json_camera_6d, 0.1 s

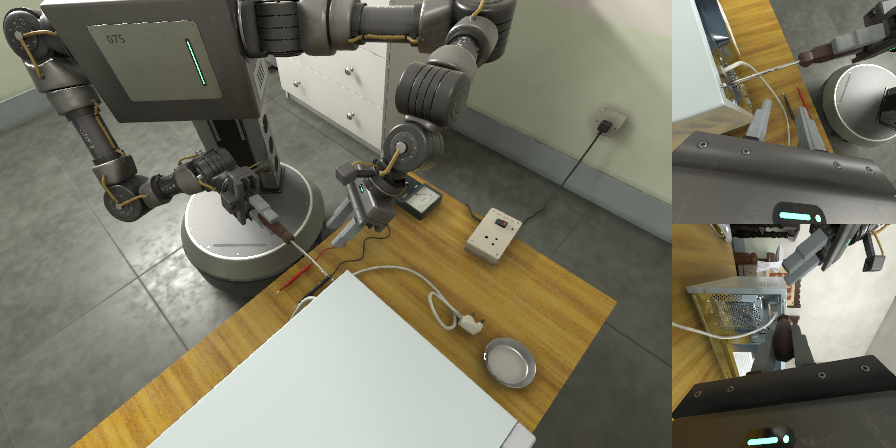R -124 -2 686, 67 58 -47, 12 -71 -70, 22. L 2 14 649, -56 63 54, -21 -74 64, 35. Camera 801, -6 -58 -81
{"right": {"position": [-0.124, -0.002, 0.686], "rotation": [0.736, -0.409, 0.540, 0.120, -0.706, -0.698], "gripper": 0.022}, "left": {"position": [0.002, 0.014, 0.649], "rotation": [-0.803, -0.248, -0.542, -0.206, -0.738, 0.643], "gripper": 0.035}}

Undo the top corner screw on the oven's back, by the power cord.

{"right": {"position": [-0.123, -0.001, 0.685], "rotation": [0.736, -0.408, 0.540, 0.120, -0.707, -0.697], "gripper": 0.012}, "left": {"position": [0.002, 0.014, 0.649], "rotation": [-0.803, -0.249, -0.542, -0.206, -0.737, 0.643], "gripper": 0.035}}
